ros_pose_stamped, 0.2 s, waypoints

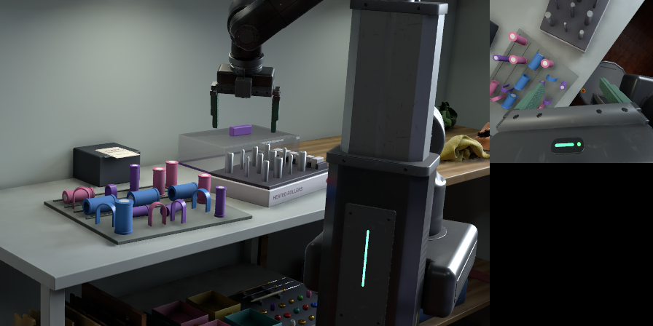R 115 354 202, 25 7 -96, 28 -96 0, 110. Base. Camera -1404 -274 514, 90 37 -23, 39 -92 6
pose: {position: {x: 0.1153, y: 0.3541, z: 0.2019}, orientation: {x: -0.982, y: -0.138, z: -0.131, w: 0.018}}
gripper: {position: 0.1100}
base: {forward: 0.0000, left: 0.0000, turn_left: 0.000}

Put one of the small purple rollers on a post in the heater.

pose: {position: {x: 0.0995, y: 0.3656, z: 0.1736}, orientation: {x: -0.982, y: -0.138, z: -0.130, w: 0.018}}
gripper: {position: 0.0700}
base: {forward: -0.0003, left: -0.0001, turn_left: 0.000}
